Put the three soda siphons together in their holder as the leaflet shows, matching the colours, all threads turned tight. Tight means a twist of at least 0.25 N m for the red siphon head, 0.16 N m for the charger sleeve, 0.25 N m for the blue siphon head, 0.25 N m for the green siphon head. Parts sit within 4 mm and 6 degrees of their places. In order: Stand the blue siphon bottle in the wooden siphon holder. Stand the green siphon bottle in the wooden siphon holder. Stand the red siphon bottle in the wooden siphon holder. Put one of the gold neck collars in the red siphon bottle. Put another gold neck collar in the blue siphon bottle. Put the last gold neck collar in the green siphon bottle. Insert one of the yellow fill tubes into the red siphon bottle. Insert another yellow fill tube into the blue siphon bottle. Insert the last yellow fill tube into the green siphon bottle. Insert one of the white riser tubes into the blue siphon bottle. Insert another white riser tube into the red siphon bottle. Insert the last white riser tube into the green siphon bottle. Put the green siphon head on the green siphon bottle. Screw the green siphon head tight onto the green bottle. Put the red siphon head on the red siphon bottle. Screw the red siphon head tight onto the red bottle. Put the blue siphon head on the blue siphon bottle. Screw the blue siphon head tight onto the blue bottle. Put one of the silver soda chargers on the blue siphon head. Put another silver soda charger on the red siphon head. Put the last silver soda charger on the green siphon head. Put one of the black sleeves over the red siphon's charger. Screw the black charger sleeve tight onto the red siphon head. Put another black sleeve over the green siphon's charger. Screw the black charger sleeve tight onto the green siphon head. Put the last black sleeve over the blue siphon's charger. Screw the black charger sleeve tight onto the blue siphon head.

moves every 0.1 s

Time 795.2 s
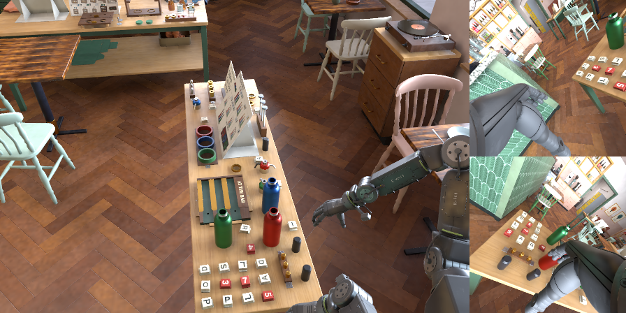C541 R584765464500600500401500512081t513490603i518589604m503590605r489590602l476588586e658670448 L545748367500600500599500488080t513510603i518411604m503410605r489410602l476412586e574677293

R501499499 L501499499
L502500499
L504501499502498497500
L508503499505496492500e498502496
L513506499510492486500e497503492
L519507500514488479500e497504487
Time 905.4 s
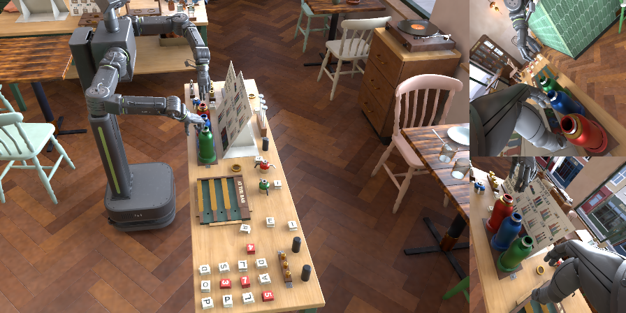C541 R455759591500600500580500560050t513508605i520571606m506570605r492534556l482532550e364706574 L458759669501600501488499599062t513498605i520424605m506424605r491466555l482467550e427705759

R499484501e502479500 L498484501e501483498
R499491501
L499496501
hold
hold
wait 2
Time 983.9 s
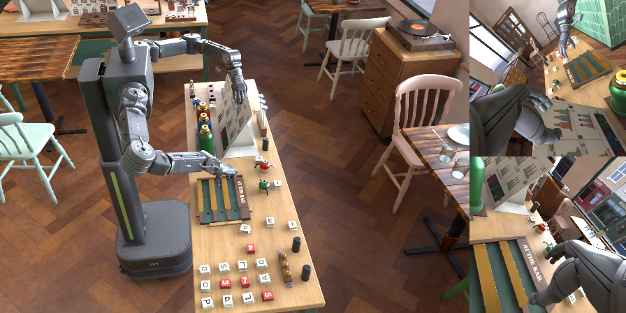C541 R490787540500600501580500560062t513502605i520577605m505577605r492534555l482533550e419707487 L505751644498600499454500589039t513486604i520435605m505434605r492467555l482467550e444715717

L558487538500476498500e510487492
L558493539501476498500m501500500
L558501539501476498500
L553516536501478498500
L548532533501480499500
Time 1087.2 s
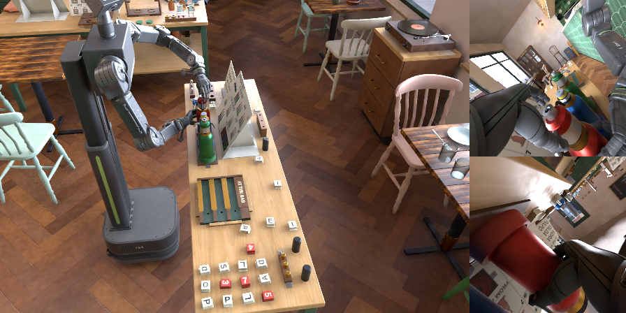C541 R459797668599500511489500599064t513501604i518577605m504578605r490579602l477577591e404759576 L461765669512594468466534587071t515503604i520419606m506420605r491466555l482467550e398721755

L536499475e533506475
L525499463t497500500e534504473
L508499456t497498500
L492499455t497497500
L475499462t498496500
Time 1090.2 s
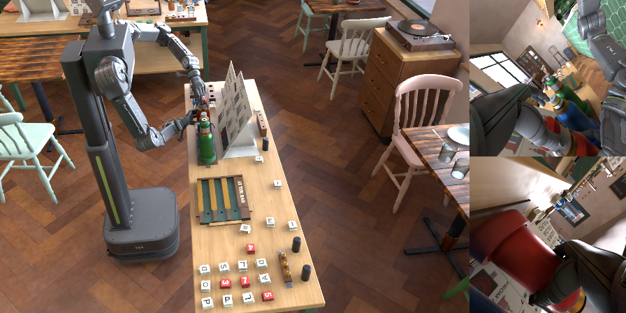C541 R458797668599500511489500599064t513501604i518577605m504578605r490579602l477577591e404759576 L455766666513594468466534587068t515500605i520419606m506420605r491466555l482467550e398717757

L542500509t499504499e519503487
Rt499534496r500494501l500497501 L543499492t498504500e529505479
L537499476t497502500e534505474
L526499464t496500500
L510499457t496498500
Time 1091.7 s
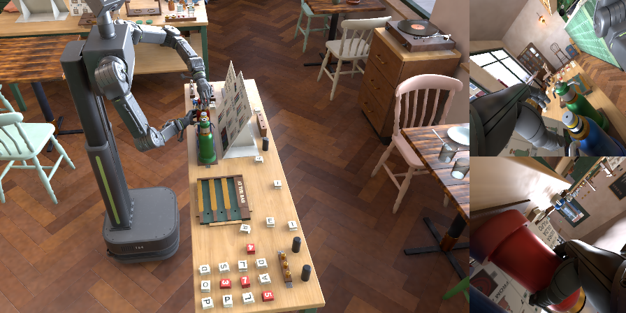C541 R458797668599500511489500599064t513501604i518578605m504578605r489579603l477579590e404759576 L462759651513595471461532586060t512497604i520423605m505425605r491466555l482467550e411717747

L494492523511470507500t500499500i500501500m500501500r500499500l501500500
L493500526512465509500t500495500i500503500m500503500r500499500
L494504528512463510500t500502500i500501500m500498500r500500501e494508501
L494505528511463511500t500502500e498506498
L494505526510465511500i500499500e501504497
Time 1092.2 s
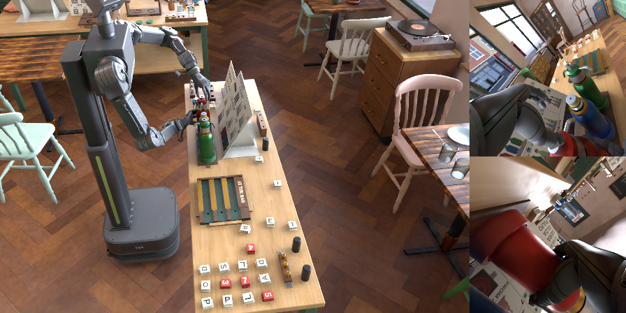C541 R458797668599500511489500599064t513501604i518578605m504578605r489579603l477579590e404759576 L460759661509599491424513564056t512494605i520426605m505426605r492466556l483467550e407720749

L494505522508471510500
L495504516506478508500
L496503510504487505500
hold
hold
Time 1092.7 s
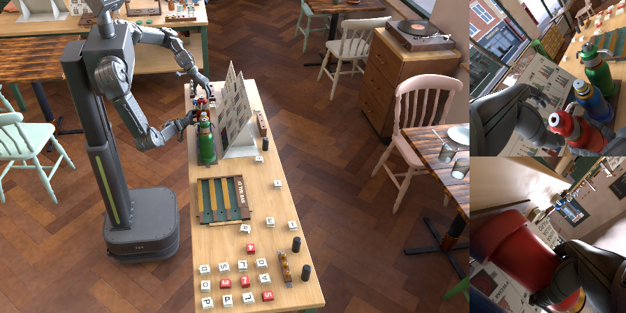C541 R458797668599500512488500599064t513501604i518578605m504578605r489579603l477579590e404759576 L458760668501600499409501541057t512496605i520425605m505425605r492466556l483467550e408721748

hold
hold
L499503499500493500500
L499508499500487500500e504505494
L498515499500483500500e507504492
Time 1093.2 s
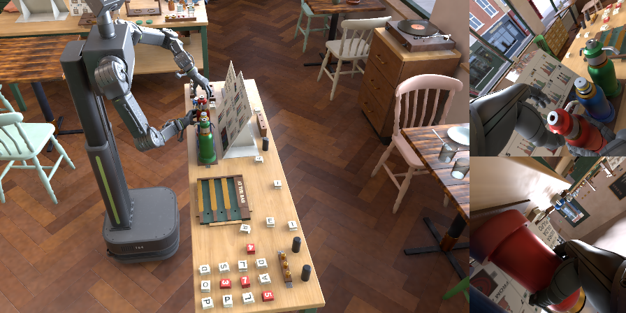C541 R458797668599500511489500599064t513501604i518578605m504578605r489579603l477579590e404759576 L458762668500600500406500533057t512496605i520425605m505425605r492466556l483467550e408722747

L498521499501483500500e508502492
L498525499501487500500e508500493
L499525500t500498500i500503500m500503500e504502495
L499518500t500496500i500505500m500505500
Lt500496500i500505500m500505500
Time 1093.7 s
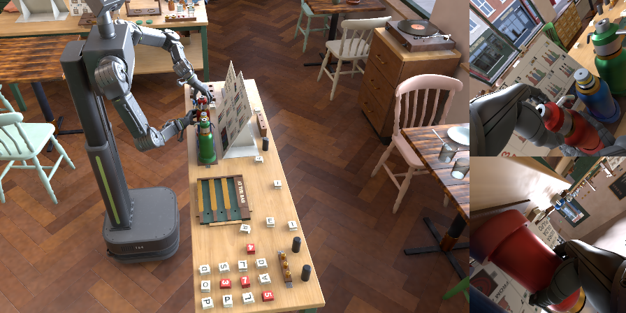C541 R458797668599500512488500599064t513501604i518578605m504578605r489579603l477579590e404759576 L458771668500600500402500519051t512493605i520429605m505429605r492466556l483467550e410722745

Lt500496500i500505500m500505500
Lt500496500i500505500m500505500
Lt500496500i500505500m500505500
Lt500496500i501500500m500505500
Rt500533496r500494501l500498501 Lt500499500i500501500m500501500
Lt501486498i499507499m500506498r500500498l500500499
Lt502473494i498514498m500512497l500500498
Rr501496500 L499499499500502500500t503465489i498519496m499517495r500500497
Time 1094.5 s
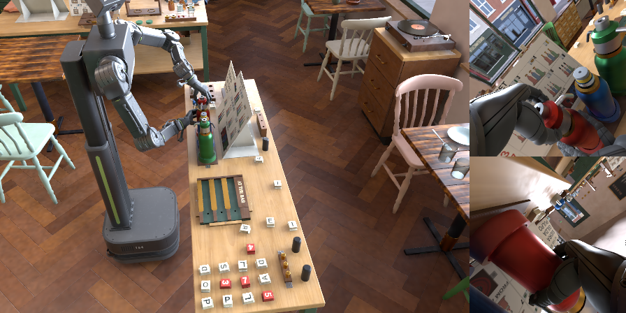C541 R458797668599500512488500599064t513501604i518578605m504578605r489579603l476579590e404759576 L458772669500600500402500519040t512487604i520434605m505435605r492466554l482467549e410723745

L499499499500513500500l500500498
L499499499500526500500t503465488i499521495m500518494r500500498l500500498
L499499499500540500500r500500498
L498500499500550500500r500500498l501500498e499469517
L498500499499556500500
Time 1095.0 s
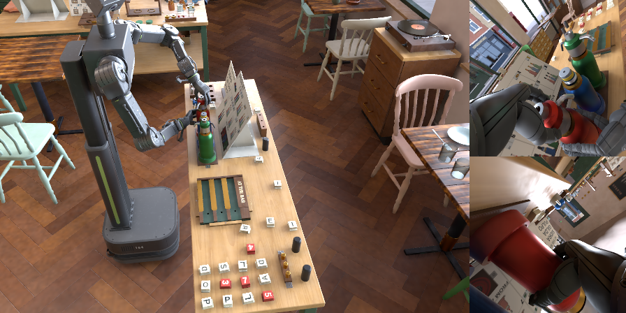C541 R458797668599500511489500599064t513501604i518578605m504578605r490579603l476579590e404759576 L458772668500600501420499560039t511486604i521434605m506435605r492466551l482467546e409717749

L499500500499558501500t504465488r500500498l500499498
L500499501499559501500
L501499501499558500500t506465488r500500498l500500498
R501500499 L501499500498554500500
L500499499498547500500
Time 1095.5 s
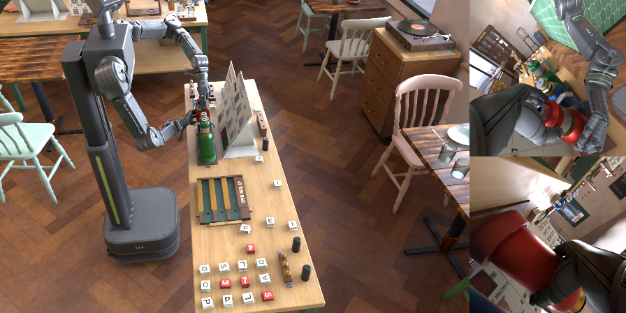C541 R458797668599500511489500599064t512501604i518578605m504578605r490579603l476579590e404759576 L458772669500600501484499599039t517487605i520434605m505436605r492467549l482466544e414706749

Rt501532496m500491500r500495501 L498499498498533500500t500465488r500499499l500499499
R501499499500500500500
L497499499500509501500
Lt495465488m500516495r500499499l500499500
Rt502533496i500482500r500496500
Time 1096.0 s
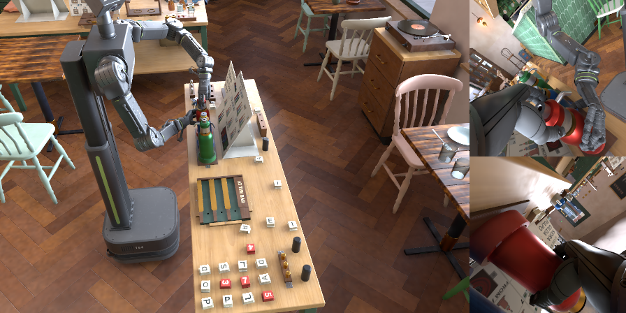C541 R458797668599500511489500599064t512501604i518578605m503578606r490579603l476579590e403759576 L458771668500600500505500600039t519487605i520434605m505437605r492465547l482465543e416708746

hold
L497499499501503500500t493465488r499499500
L497499499501511500500
L497499499501518500500
L498499499500518501500t493465488
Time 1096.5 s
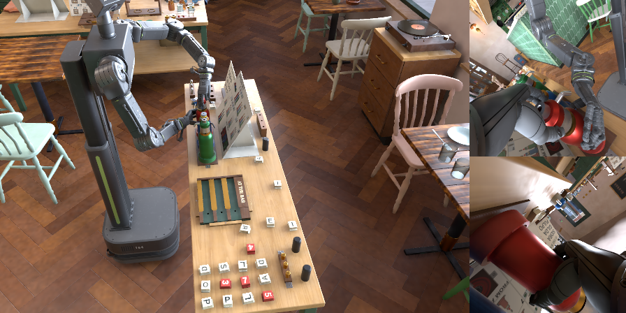C541 R458797668599500510490500599064t512501604i518578605m504578606r490579603l476579590e403759576 L458771668501600500516500599039t518487605i520434605m504437605r491464547l482465543e417708745

hold
Lt491465488
hold
L497499500
L497499500501502500500t490465487
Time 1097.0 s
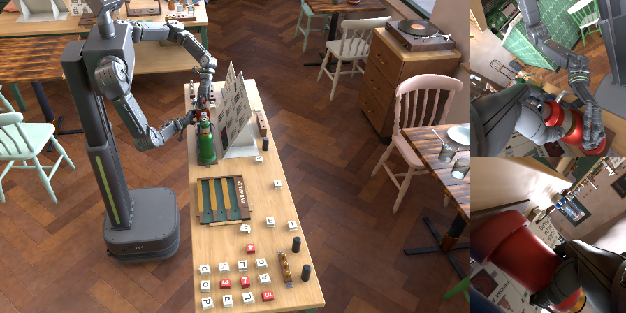C541 R458797668600500510490500600064t512501604i518578605m504578606r490579603l476579590e403759576 L458771668500600499522501598038t518487605i519434605m504437605r491464547l482465543e418709744

hold
Lt489465487
Rt502525498i499486500m500493499r500497500l501498501 Lt495472492i500516497m501512496
Rt501508500i500495500m500498500r500499500l500499500 Lt497491499i500505500m501504499
Rt500499500i500501500m500501500r500501500l500501500 Lt501501500i500499500m500499500
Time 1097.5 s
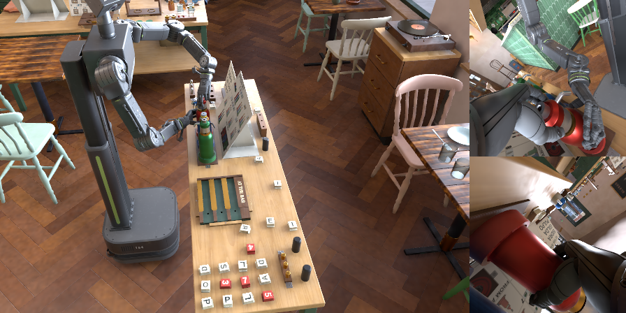C541 R458797668600500510490500600066t513501604i518579605m504579606r490580603l476580590e403759576 L458771668501600500522500598040t518487605i519433606m504436605r491464547l482465543e418709744

Rt500499500i500501500m500501500r500501500 Lt500501500i500499500m500499500
Rt500498500i500501500m500502500r500502500l500502499 Lt499502500i500499500m500499500
Rt500498500i500502500m500502500r500503500l500502499 Lt499502500i500499500m500498500
Rt500494500i500505500m500505500r500506500l500503498 Lt499506500i500495500m500495500r500501501l500501501
R499500499t500493500i500507500m500507500r500507500l501504498 Lt497509500i500490500m501490500r500501504l500500502
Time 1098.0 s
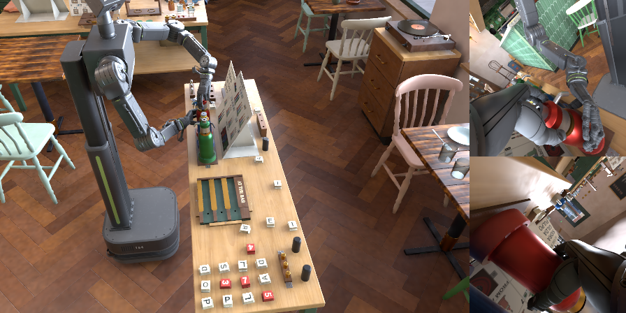C541 R459797668599500511489500599077t512494604i518584605m503583606r489585603l477581589e404759576 L458771668500600500523500597051t517492605i519428606m504431605r491465548l481465544e419709744

Ri500504500m500505500l501505498 Lt497506500i501493500m502490500r500501503l500501503
Rt500499500r500501499l500506497 Lt497502500i501498500m502495500r500501506l501503503
R497499499r500498499l499503499 L499498499i500503500m501500500l501502504
R489499498 L499488499i500503500m500502500
R478499497 L499475500t499500500r500500502l500500502
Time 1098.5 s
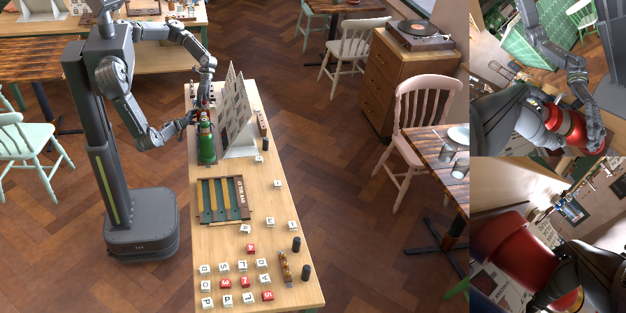C541 R457797668599500511489500599081t512492604i518587605m503587606r490586602l476586587e403759576 L458770668500600500523500597059t513496605i520425606m505425605r491466555l482467549e419708744

R466500495 L498461502500498500500
R460500494r500501500 L497454507500494500500l500500501e494477513
R461500495 L494460521500485500500e481475525
R467499494 L491473536500475500500e465481535
R479499489 L488493547500467500500e452489540
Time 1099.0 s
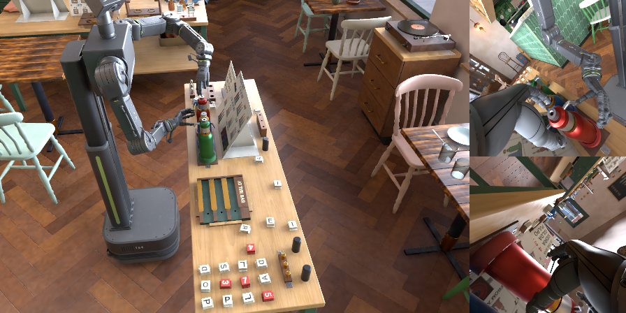C541 R443797666599500511489500599081t512492604i518587605m503587606r489587602l476586587e396761572 L457756676501600500506500600058t513496605i520425606m505425605r491466556l482467550e413700751

R490499480 L486510553500462500500e446494538
R499500466 L485526555500461501500
R503500455 L486537555500460501500
R505500449 L486543554500461500500
R505499449 L486547554500461500500
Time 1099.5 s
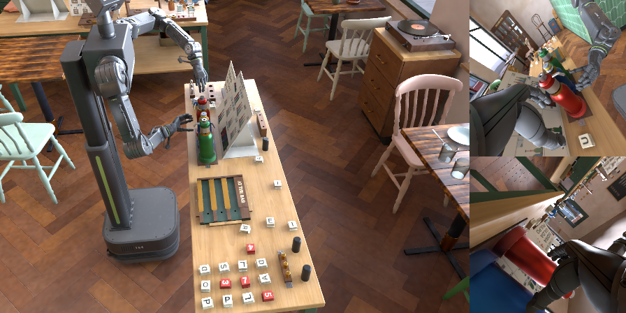C541 R443797652599500512488500599081t512492604i518587605m503587606r489587602l476586587e396757561 L452768698500600500454500589058t513496605i520425606m505425605r491466556l482467550e392700764

R505499457 L485548554500461499500
R503499467 L485549555500461499500
R502500480 L485549555500462500500
L485549554501462500500
R500499496 L486548553501463500500
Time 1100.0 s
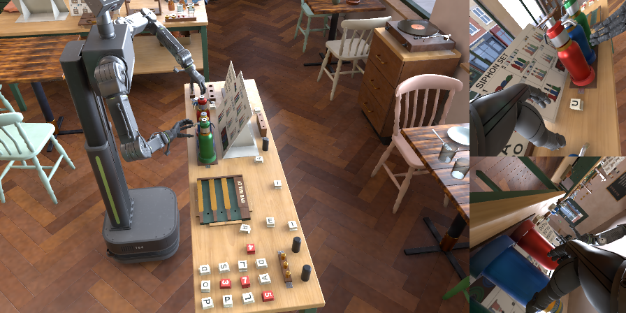C541 R444797641599500511489500599081t512492604i518587605m503587606r489587602l476586587e396753552 L447787719499600500415499553058t513496605i520425606m505425605r491466556l482467550e377703768

L487546550501464499500
L489538542501470499500
L491529532501477499500
L494517519501486499500
L497509509
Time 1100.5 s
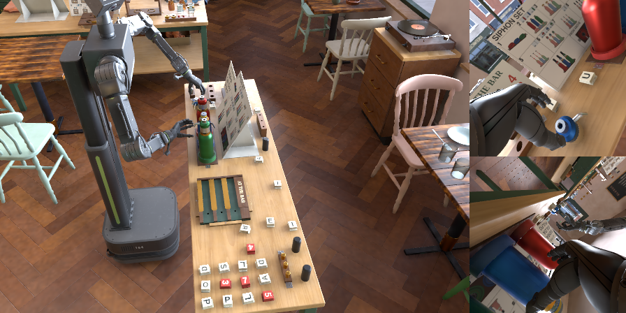C541 R444797641599500511489500599081t512492604i518587605m503587606r489587602l476586587e396753552 L443800734500600500402500521058t513496605i520426606m505425605r491466556l482467550e371708768

L499503503
L499501500500499500500
hold
hold
R507500500t500501500i500499500m500499499r500499500 L498508500
R516500501 L497517501
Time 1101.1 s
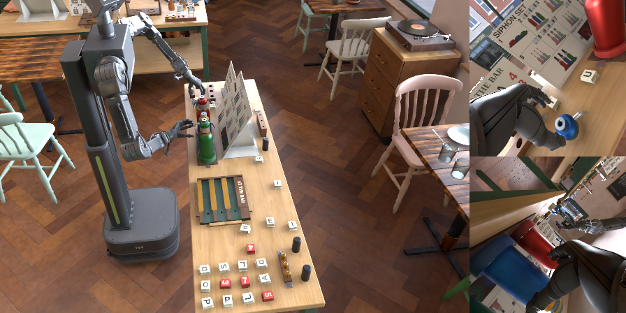C541 R445797641599500511489500599081t512492604i518586605m503586605r489587602l476586587e396753552 L443801734500600500402500520058t513496605i520426606m505425605r491466556l482467550e371709768

R524500502 L496526501
R527500503 L497530501
R529499503 L498531500
R529499503 L499529500
R527499502 L499523500
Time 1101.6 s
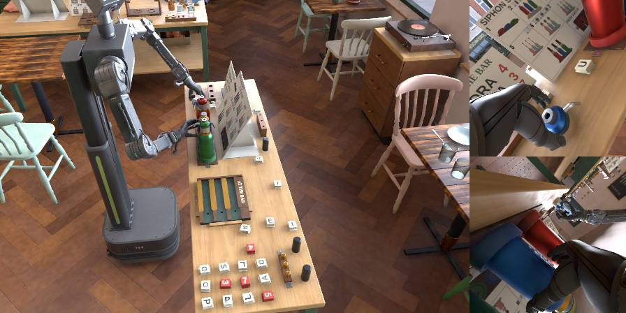C541 R455797643599500511489500599080t512493604i518586605m503586605r490586602l476586587e401752554 L443812735500600500402500520058t513496605i520426606m505425605r491466556l482467550e373716765

R523499502 L499517499
R515499501 L499510499
R508499500
hold
Rt500505500i500496500m500496500r500497500 Lt500498500i500502500m500503500
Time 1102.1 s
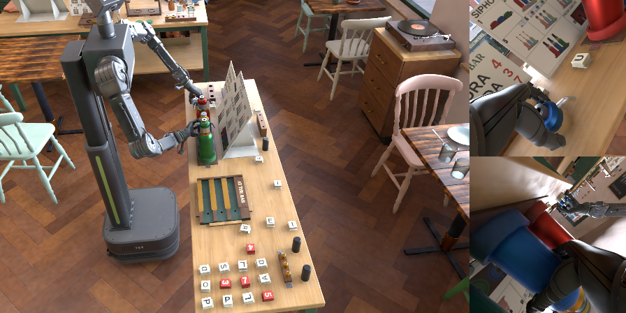C541 R462797643599500511489500599080t512493604i518586605m503586605r490586602l476586587e404752556 L443817735500600500402500520058t513496605i520426606m505425605r491466556l482467550e374720764

Rt500507500i500494500m500494500r500494500l500499501 Lt500496500i500504500m500505500
Rt500506500i500495500m500494500r500494500 Li500504500m500505500
Rt500506500i500495500m500494500r500494500l500498501 Lt500496500i500504500m500505500
Rt500502500i500499500m500494500r500494500l500496502 Lt500496500i500504500m500505500
Rt500506501i500497501m500499501r500499500l500494503 Li500505500m500505500
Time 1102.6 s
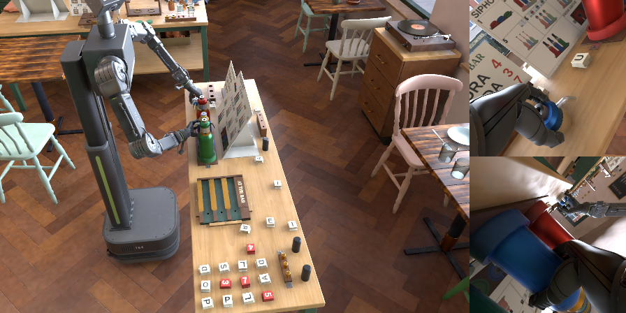C541 R462797643599500511489500599067t513500604i518579605m504579605r490579602l477582589e404752556 L443817735500600500402500520047t513491605i520431606m505432605r491466556l482467550e374720764

Rt500516501i500493501m500497501r500498500l500493503 Lt500496500i500505500m500505500
Rt501525499i500488501m500495500r500497501 Lt500496500i500505500m500501500
Rt501526498i499487500m500493499r500496501l500499500 Lt500497500i500502500m500502500
Rl501499500 Lt500488498i499505499m500506498r500500498l501499499
Rm500494500l501498501 Lt501479496i499509498m500510497l501500498
Rl501497501 Lt502477496i499511498m500511497r500500497l501500498
Ri500489501 L499497499t502476495i499513498m500513497l501500498
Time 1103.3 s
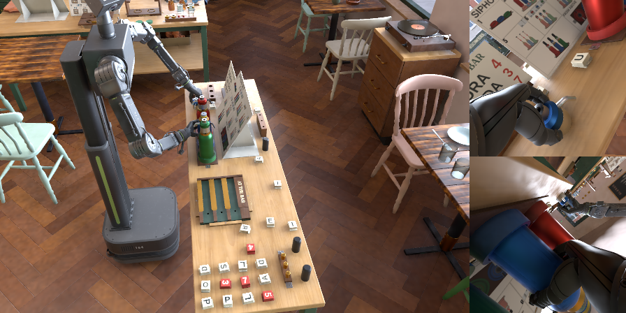C541 R462797643599500511489501599064t513502604i517578605m503578605r489579602l477579590e404752556 L443817735500600500402500520040t513488604i520435605m505436605r491466554l482467548e374720764

Ri500488501r500497500l500499500 L499488499r500500498l501500498
Rl500496501 L499476499r500500498l500500498
L500463496r500500498l500500498e498472511
L501454489500501500500
L504449477500503500500r500500498l500500498
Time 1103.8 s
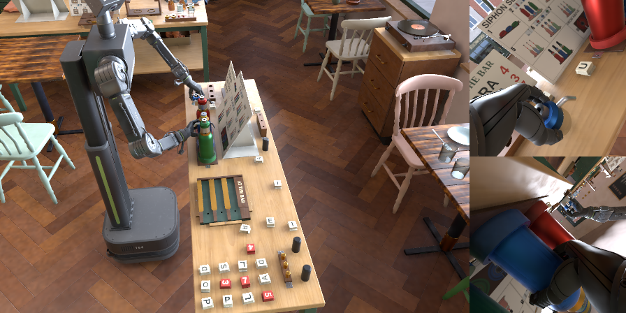C541 R462797643599500511489501599064t513502604i518578605m503579605r489579602l476578590e404752556 L443808734500600500402500520040t513489605i520436605m505436605r492467551l482467545e373713766

Rl501498501 L506448465500505500500
L508448455500506500500
L509449451500506500500r500499498l500499499
L509449448500507500500
Rt500525499l501500500 L509449448500507500500
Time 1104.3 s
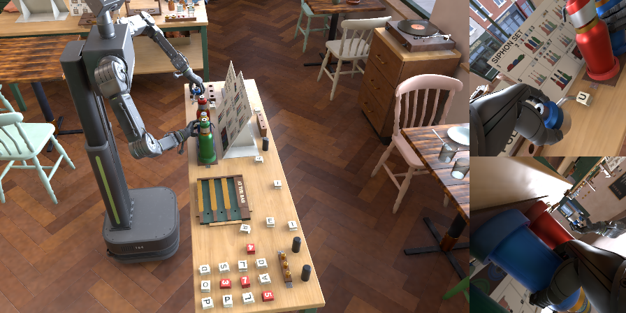C541 R462797643599500511489501599064t513502604i518578605m503579605r489579602l476579590e404752556 L446788718500600500404500526040t513489605i520436605m505436606r492466548l482466543e375707768

L510449448500507500500
L510449448500507500500
L510449448500507500500
L510449447500507500500e538500489
L510450447500507500500
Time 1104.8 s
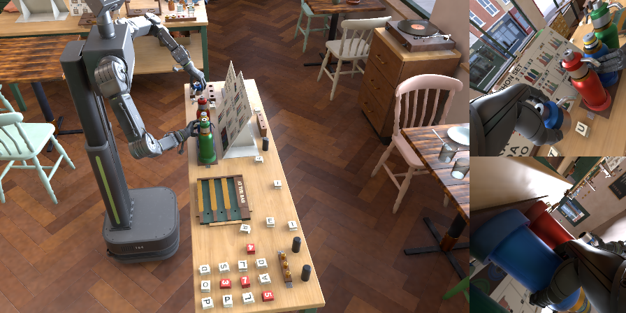C541 R462797643599500511489500599064t512502604i518579605m503579605r489579602l477580590e404752556 L451768698501600501406500535040t513489605i520436605m505436606r492466548l482466543e385708765

L510452446500508500500
L510456444500508500500
L511461441500508500500
L512471436500508500500e557504464
L513481433499509500500e557505456
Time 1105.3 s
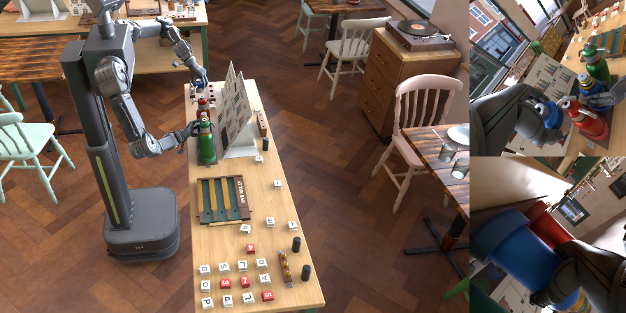C541 R462797643599500511489500599064t512502604i518579605m503579605r489579602l477580590e404752556 L455752675500600501411500545040t513489605i520436605m505436606r492466548l482466543e405709755

L513494431499509500500e553508451
L513505431499509500500
L512516436500509500500
L510525443500508499500
L507528458
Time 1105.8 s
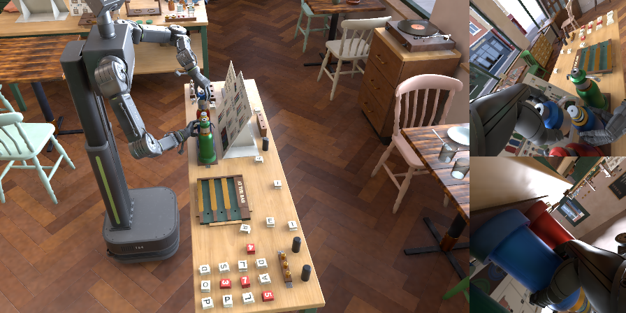C541 R462797643599500511489500599064t512502605i518579605m503579605r489580602l477580590e404752556 L461754650499600501417499555040t513489605i520436605m505436606r492466548l482466543e423713736

L504527473499503499500
L501519487
hold
Rt501524498r501496500l500498501
hold
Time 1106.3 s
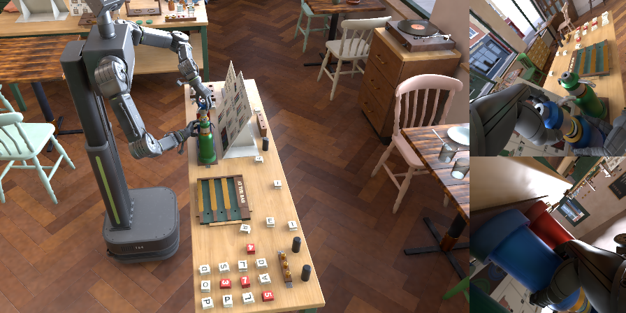C541 R462797643599500511489500599064t512502604i518579605m503579605r489580602l477580590e404752556 L462761643500600500418500558040t513489605i520436605m505436606r492466548l482466543e425718730

hold
hold
L498500502
L497501503500500499500
hold
L498501502
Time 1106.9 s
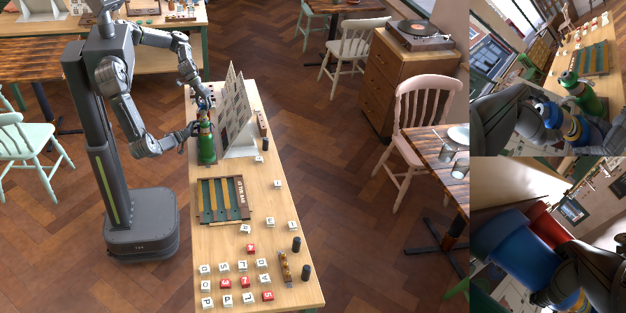C541 R462797643599500511489500599064t513502604i518579605m503579605r490580602l476580590e404752556 L462762643501600500418501558040t513489605i520436605m505436606r492466548l482466543e424719731

L499502501
L499505501
L499507500
L499509500
L499513500
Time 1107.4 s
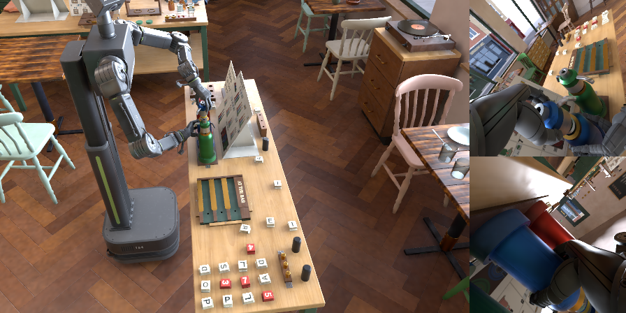C541 R462797643599500511489500599064t513502604i518579605m503579605r490580602l476580590e404752556 L462764644501600500418501558040t513489605i520436605m505436606r492466548l482466543e423720731

L499515500
L498515500
L499513500e499504499
L499508500
L499504500
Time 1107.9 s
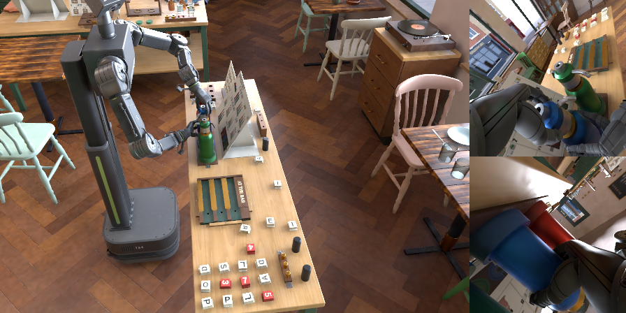C541 R462797643599500511489500599064t513502604i518579605m503579605r490580602l476580590e404752556 L462770644501600500418501558040t513489605i520435605m505436606r492466548l482466543e422722730

hold
hold
hold
hold
Rt501531496i500483500m500491499r500494501 L499500500500512500500t503470492i498516497m499515495r500499500l500499500
Rt501533496i500482500 L499500500500525500500t503468491i498517496m499516494
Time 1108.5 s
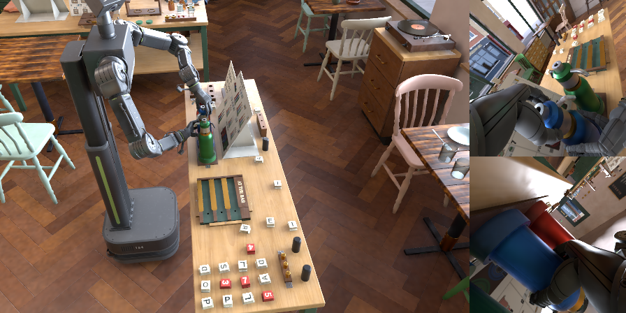C541 R462797643599500511489500599064t513502604i518578605m503579605r490579602l476580590e404752556 L462770643501600500422501562039t514488605i520435606m505437605r492465548l482465543e422722731

L499500500500534500500
Rr500495500l501497501 L499500501500536500500t501476494i499513497m500512496
L499500500499527500500t500492499i500505499m500504499
Lt499501500i500499500m500499500
Rl501500500 Lt499501500m500499500
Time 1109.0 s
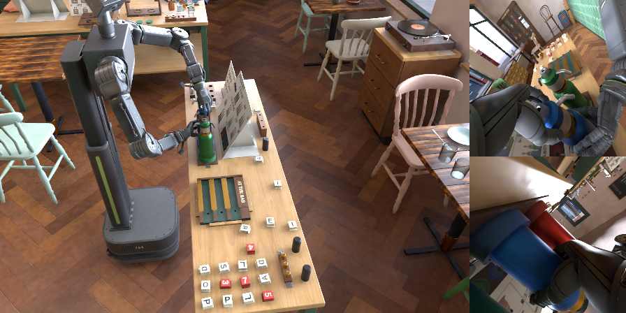C541 R462797643599500511489500599064t512502604i518578605m503579605r490579602l477579590e404752556 L462770643501600500449501586043t515490604i520433605m504435605r492465548l482465543e424715733

Rl501495502 Lt499502500i500499500m500498500
Rl500499500 Lt500502500i500498500m500498500
Rl500498501 L499499500t500505500i500495500m501494500r500501501l500501501
Ri499483500l500497501 Lt499509500i500489500m501489500r500502503
Lt499511500i500488500m501487500r500501505l501502503
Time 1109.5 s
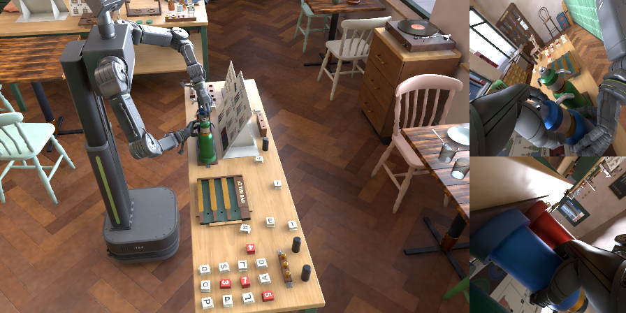C541 R462797643599500511489500599064t512502604i518578605m503579605r489579602l476579590e404752556 L462770644500600499450501587059t514497605i520424606m505426605r492467550l481466544e424715733

L499499500t499507500i500492500l501501504
Rl501495502 Lr500500502l500500503
Lr500500502l500500502
L499499500
Rl501498501 L498495501497500498500r500500502l500500501
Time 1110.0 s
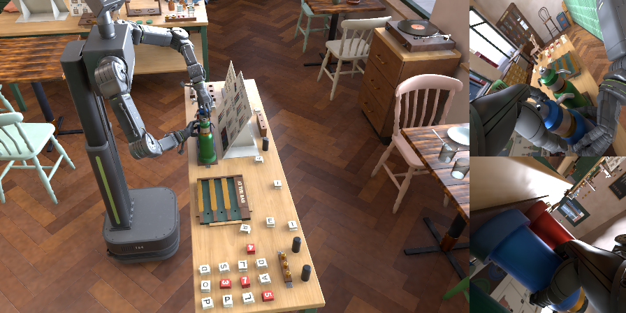C541 R462797643599500511489500599064t513502604i517578605m503578605r489579602l476579590e404752556 L462770644501600499450501587070t513502605i520419606m505419605r492467554l482467548e424715733

L497491502493500496500l500500501
L496485503489500493500r500500501l500500501
L496482503486500491500l500500501
L495480504484501490500
L496480504484501490500
